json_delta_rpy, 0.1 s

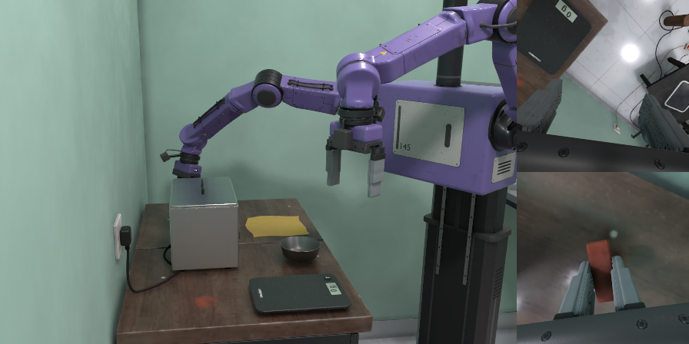R 422 -718 69, 26 0 -97, 2 -100 1, 24. L 524 100 321, 0 0 -100, 0 100 0, 94. Base. Camera 1327 778 622, -62 -74 -26, -77 64 0

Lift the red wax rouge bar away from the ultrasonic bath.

{"right": {"position": {"x": -7.1, "y": 9.0, "z": 2.6}, "rotation": {"roll": 0.1, "pitch": 0.1, "yaw": 5.8}, "grip": 0.18}}
